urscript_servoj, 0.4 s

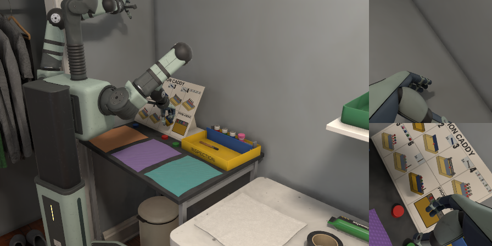R joints 136 32 41 138 50 26 2, 434 -165 119, 3 1 -100, 100 3 3, 44, tips 12 11 105, 20 68 105, 6 68 105, -8 34 55. L joints 169 2 51 77 76 8 9, 546 138 630, 79 18 -58, -44 -49 -75, 80, tips 12 7 104, 18 -85 106, 3 -86 105, -11 -86 102. Torso joints 732. Base. Camera -872 -1075 757, 79 49 -38, 53 -85 0
servoj([2.3818, 0.5524, 0.7143, 2.4039, 0.8736, 0.4610, 0.0302]) # right
rq_move(117) # right
set_thumb([0.012, 0.011, 0.105]) # right
set_index([0.020, 0.068, 0.105]) # right
set_middle([0.006, 0.068, 0.105]) # right
set_ring([-0.008, 0.034, 0.055]) # right
servoj([2.9435, 0.0329, 0.8980, 1.3455, 1.3259, 0.1319, 0.1548]) # left
rq_move(3) # left
set_thumb([0.012, 0.007, 0.104]) # left
set_index([0.018, -0.085, 0.106]) # left
set_middle([0.003, -0.086, 0.105]) # left
set_ring([-0.011, -0.086, 0.102]) # left
set_torso([0.732])
set_base([0.000, 0.000, 0.0000])

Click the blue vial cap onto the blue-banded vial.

servoj([2.2819, 0.2762, 0.8338, 2.2756, 0.9286, 0.4248, 0.2473]) # right
set_thumb([0.012, 0.012, 0.105]) # right
set_index([0.020, 0.067, 0.105]) # right
set_middle([0.006, 0.067, 0.105]) # right
servoj([2.9440, 0.0354, 0.8993, 1.3541, 1.3272, 0.1350, 0.1610]) # left
set_index([0.018, -0.085, 0.105]) # left
set_ring([-0.011, -0.087, 0.102]) # left
set_torso([0.734])
set_base([0.000, 0.000, 0.0003])
